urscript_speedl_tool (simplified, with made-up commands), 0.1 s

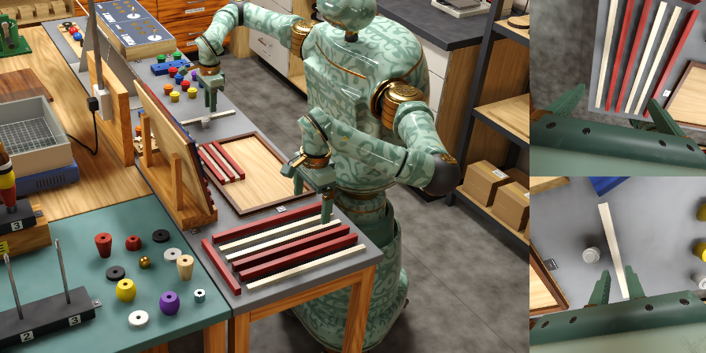R -141 1050 1893, 1 100 0, -48 0 88, 27. L 140 944 1245, 1 100 1, -47 -1 88, 110. Base. Camera 1101, 2 57 82, 100 -3 0

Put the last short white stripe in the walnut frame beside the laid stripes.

right: speedl(in_tool([0.000, 0.000, 0.000, 0.00, 0.00, 0.00]), a=5)
right: rq_move(193)
left: speedl(in_tool([0.000, 0.000, 0.000, 0.00, 0.00, 0.00]), a=5)
left: rq_move(0)
set_base([0.000, 0.000, 0.00])
